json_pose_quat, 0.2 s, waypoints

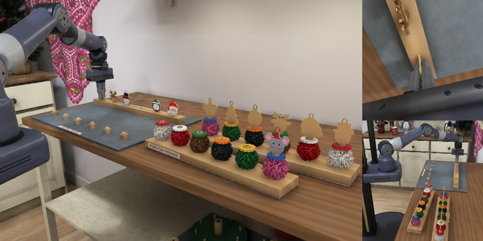R 704 169 46, -1 0 -100, -96 28 1, 2. Base. Camera -411 -767 348, 86 42 -29, 43 -90 -3
{"arm": {"position": [0.704, 0.169, 0.046], "rotation": [0.005, 0.599, -0.801, -0.005], "gripper": 0.002}, "base": [0.000, 0.000, 0.000]}

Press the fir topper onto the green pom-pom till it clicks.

{"arm": {"position": [0.704, 0.169, 0.056], "rotation": [0.004, 0.599, -0.801, -0.005], "gripper": 0.000}, "base": [0.000, 0.001, 0.000]}
